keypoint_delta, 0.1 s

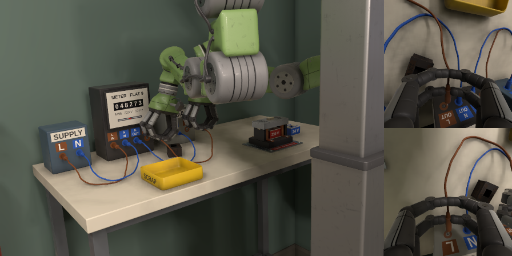R 8 310 1264, -14 99 -9, -82 -17 -54, 0, tips 19 -6 129, 18 3 129, -18 11 129, -18 -11 128. L -128 312 1174, -27 95 -15, -78 -31 -55, 0, tips 18 6 129, 18 -4 130, -18 -11 129, -18 11 129. Base. Camera 1218, -1 23 97, 100 6 0

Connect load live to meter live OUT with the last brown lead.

R495517508499499500499499500t500519484i500471473m500471476r500529476 L496517507499500502499500502t500480484i500529472m500529475r500470476 B500500500
